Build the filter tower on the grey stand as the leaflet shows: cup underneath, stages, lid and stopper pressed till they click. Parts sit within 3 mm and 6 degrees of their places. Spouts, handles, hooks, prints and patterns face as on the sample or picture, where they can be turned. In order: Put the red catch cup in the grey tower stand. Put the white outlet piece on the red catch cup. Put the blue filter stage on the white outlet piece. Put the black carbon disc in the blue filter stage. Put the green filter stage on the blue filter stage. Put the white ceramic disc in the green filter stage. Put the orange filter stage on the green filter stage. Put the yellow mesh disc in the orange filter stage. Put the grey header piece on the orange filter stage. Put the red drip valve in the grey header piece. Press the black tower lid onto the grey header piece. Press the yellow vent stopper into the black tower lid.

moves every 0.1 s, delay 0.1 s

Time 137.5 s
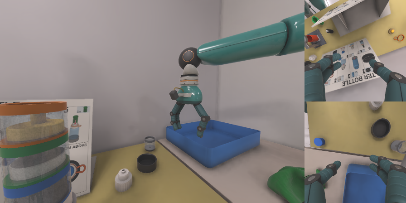C504 R528527337500600500439500579069t500456645i512542647m488543647e586463299 L377483285500600500400500499067t500543645i512458646m488458647e362446212

B505520564
B505520563
B505518557
B504514546
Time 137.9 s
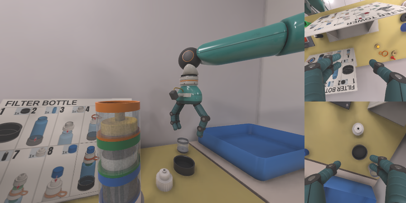C504 R528527337500600500439500579069t500456645i512542647m488543647e587463298 L377484285500600500400500499067t500543645i512458646m488458647e363446212

B503510532
B501504515
hold
hold
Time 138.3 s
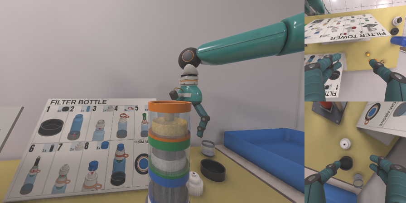C504 R528527337500600500439500579069t500456645i512542647m488543647e590463296 L377484285500600500400500499067t500543645i512458646m488458647e365446215

hold
hold
hold
hold
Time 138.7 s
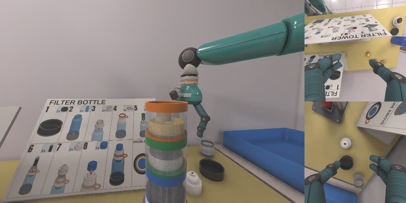C504 R528527337500600500439500579069t500456645i512542647m488543647e590463296 L377484285500600500400500499067t500543645i512458646m488458647e364446215

hold
R506500505
R513501511500499500500
R522505518500497500500
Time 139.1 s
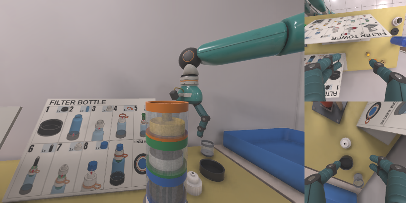C504 R530527338500600500439500579069t500456645i512542647m488543647e591463296 L377483285500600500400500499067t500543645i512458646m488458647e364446215

R531508524500497500500
R536511529500497500500
R537512531501496500500
R538512531501496500500
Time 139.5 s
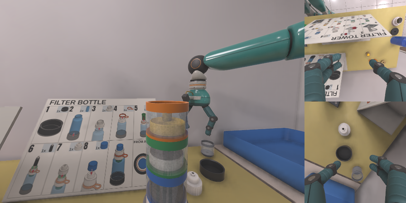C504 R543531349500600500435500576069t500456645i512542647m488543647e593467295 L377483285500600500400500499067t500543645i512458646m488458647e364446215

R537513530500497500500
R533517527500497499500e494508503
R527520522501496499500e493509504
R517518514e495510503
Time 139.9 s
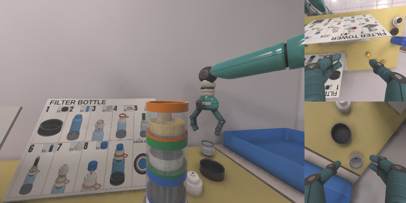C504 R559537362500600499431500572069t500456645i512542647m488543647e591471296 L377483285500600500400500499067t500543645i512458646m488458647e364446215

R507515506501499500500e497508501
R503509502
hold
hold
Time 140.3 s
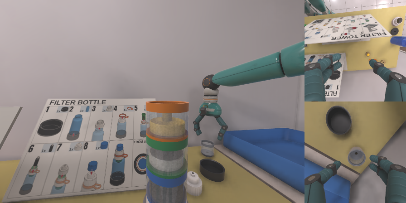C504 R562543365500600500430500571069t500456645i512542647m488543647e590474297 L377483285500600500400500499067t500543645i512458646m488458647e364446215

hold
R500506501
R500512502
R500518502
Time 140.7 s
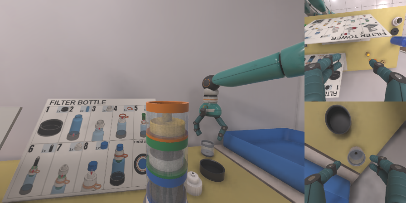C504 R562545365500600500430500571069t500456645i512542647m488543647e590475297 L377484285500600500400500499067t500543645i512458646m488458647e364446215

R500521502
R499519501
R499513500
R500506501
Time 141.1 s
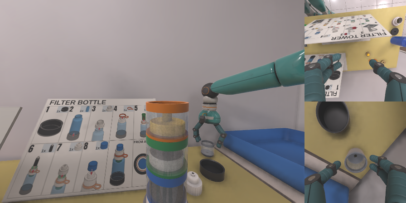C504 R562553365500600500430500571069t500456645i512542647m488543647e588480297 L377484285500600500400500499067t500543645i512458646m488458647e364446215

hold
hold
hold
Rt500505500i500495500m500495500 Lt500491500i500509500m500508500
R500500500499499500500 Lt500488500i500512500m500512500
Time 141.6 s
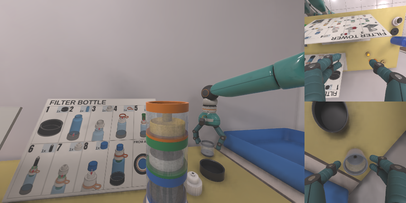C504 R562554366500600500430500571068t500457645i512542647m488542647e588480297 L377484285500600500400500499065t500541645i512459646m488459647e364446215

Rt500505500i500495500m500495500 Lt500488500i500512500m500512500
R500500500t500505500i500495500m500495500 Lt500488500i500512500m500512500
Rt500505500i500495500m500495500 Lt500489500i500512500m500512500
Rt500505500i500495500m500495500 Lt500489500i500512500m500512500
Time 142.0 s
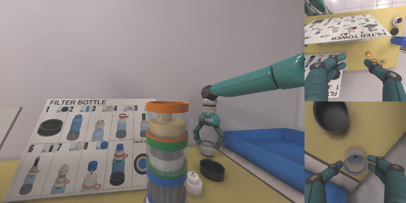C504 R562554366500600499429500570055t500463645i512536647m488536647e587480298 L377484285500600500400500499035t500526645i512474646m488474647e364446215

Rt500505500i500495500m500495500 Lt500498500i500501500m500502500
R500499500t500505500i500495500m500495500 Lt500491497i500507498m500507498
R500492500t500501500i500499500m500499500 Lt500499500i500501500m500501500
R499484499t500509498i500493498m500493498 Lt500491497i500508498m500508498
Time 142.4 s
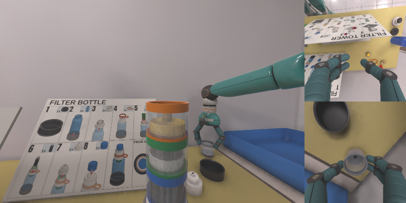C504 R562553366500600499429500570050t500466646i512533647m488533647e587479297 L377484285500600500400500499020t500518644i512481645m488481646e364446215

R496473493500501500500t500519495i500486497m500486497 Lt500501502i500500501m500501501
R492465487t500525492i500481495m500481495 Lt500497499i500502499m500503499
R487463480e517475492 Lt500490496i500508497m500509497
R483465474t500525492i500480495m500481495e517475491 Lt500499500i500501500m500501500
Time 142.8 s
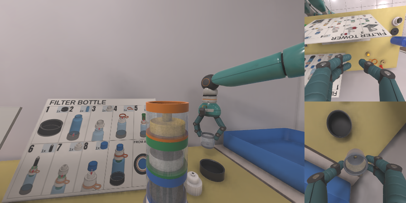C504 R559539360500600500430500571047t500468645i512532646m488532646e593471295 L377483285500600500400500499013t500515643i512484645m488485645e364446215

R483467472t500524493 Lt500493498i500505499m500506499
R484470475 Lt500507504i500496503m500495503
R488481481 Lm500496502
R492490488
